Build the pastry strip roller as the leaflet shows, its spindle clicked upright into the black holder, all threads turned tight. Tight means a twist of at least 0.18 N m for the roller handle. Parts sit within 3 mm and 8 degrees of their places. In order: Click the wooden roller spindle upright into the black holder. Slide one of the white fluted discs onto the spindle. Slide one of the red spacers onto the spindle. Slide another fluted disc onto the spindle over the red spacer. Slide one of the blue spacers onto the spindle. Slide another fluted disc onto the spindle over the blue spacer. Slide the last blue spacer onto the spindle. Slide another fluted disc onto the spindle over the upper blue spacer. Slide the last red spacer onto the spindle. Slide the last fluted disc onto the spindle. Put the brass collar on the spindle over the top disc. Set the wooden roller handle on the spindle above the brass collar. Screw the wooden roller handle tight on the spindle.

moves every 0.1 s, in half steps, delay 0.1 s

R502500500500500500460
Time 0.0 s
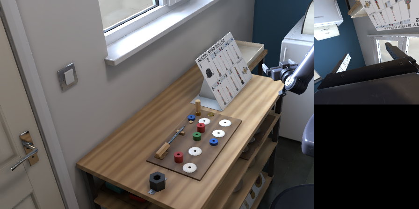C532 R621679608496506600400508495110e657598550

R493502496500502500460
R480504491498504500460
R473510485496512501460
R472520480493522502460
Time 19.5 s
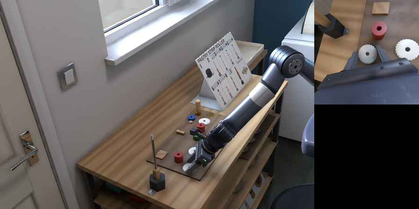C532 R509742510439579509515500599057e603637526

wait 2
R501488502
R505476503
R523466506500504500500
R539464510500506500500
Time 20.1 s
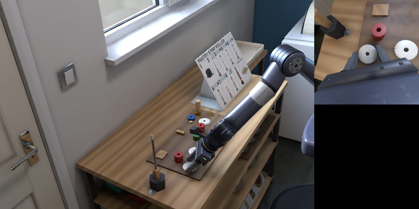C532 R509740510439579509515500599057e604636526

R547468512500504500500
R547476512500504500500
R537484509500504500500
R523488506
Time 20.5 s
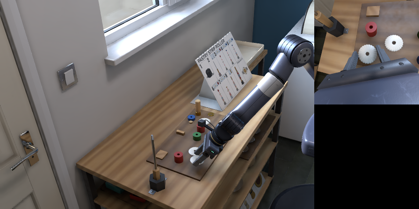C532 R518733512439579511519500598057e610627527

R512494503
hold
hold
hold
hold
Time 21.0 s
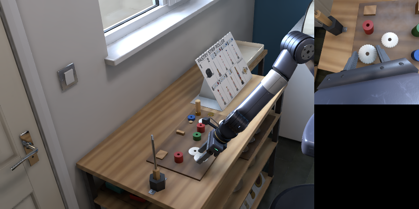C532 R521732513440579512520500598057e612625528

B500502500
B500510500
B500521500
B500532500
B501540501
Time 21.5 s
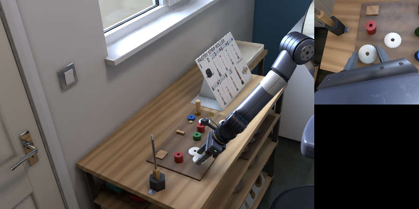C532 R519732510440579512520500598057e609625524

B501548501
B501556500
B501561500
B501565501
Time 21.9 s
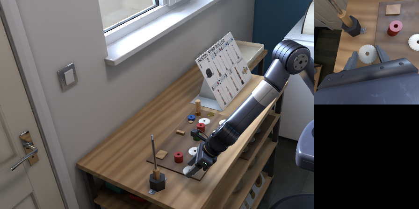C532 R507732492440579512520500598057e598625507

B501566501
B500566500
B500563500
B501560501
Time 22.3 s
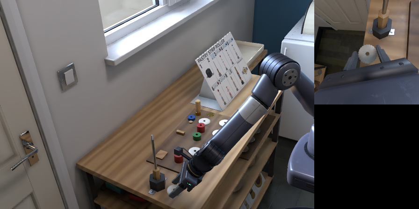C532 R490732468440579512520500598057e581625483

B501554501
B501546500
B500539500
B500530500
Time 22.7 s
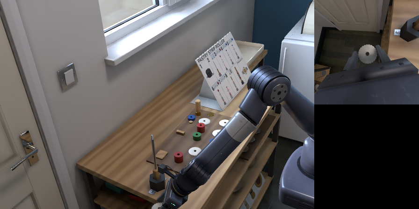C532 R478732450440579512519500598057e568625463

B500519500
B500508500
hold
hold
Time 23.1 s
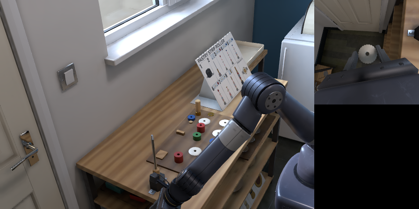C532 R472732441440579512519500598057e563625456

hold
hold
hold
hold
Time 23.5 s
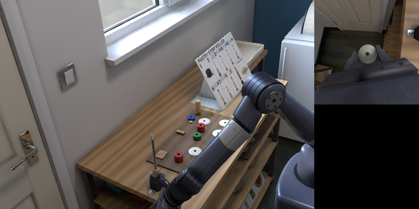C532 R472732441440579512519500598057e563625456

R501484502
R503466505
R504442516500502500500
R503424528500506500500
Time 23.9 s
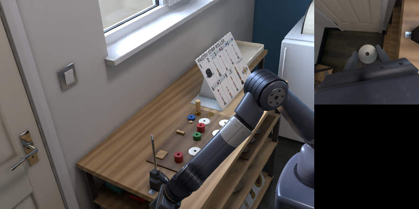C532 R472727441440579512519500598057e564623456

R506416543500508500500
R505414553500510500500
R508416558500510500500
R507416562502510500500
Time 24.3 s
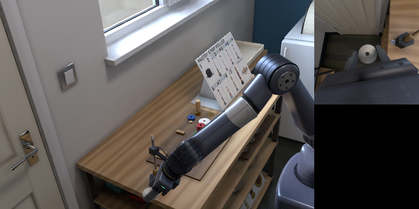C532 R473709451441579515526501597057e573615462

R508420566502512500500
R508422566500512500500
R507422570500512500500
R508426572500512500500
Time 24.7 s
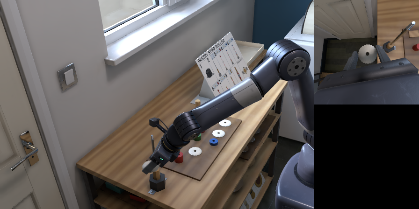C532 R474692465442579520533500594057e582608469

R509434577500512500500
R509442579500512500500
R509460577502510500500
R509480568502508500500
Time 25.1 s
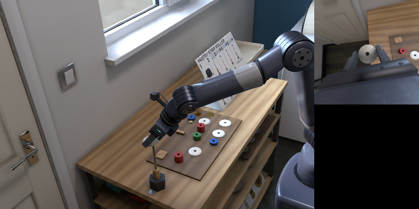C532 R476678482444579525541501591057e588604475

R508496550
R505502530500502500500
R502502515
hold
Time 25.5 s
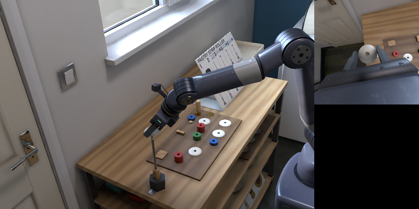C532 R477678491445579527544500590057e589604478

hold
hold
R501510502
R499520504
R499526506
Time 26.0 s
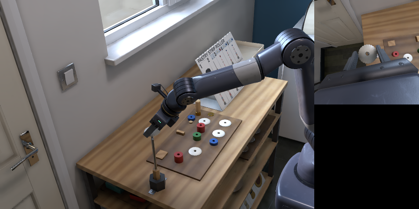C532 R476678491445579527544500590057e589604478

R499526504
R502530500
R502536499
R502550500
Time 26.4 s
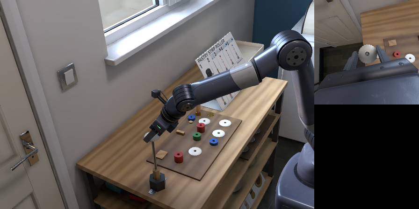C532 R476685492445579527544500590056e586605478

R502568500498500500500
R504576501
R504578501
R502576500
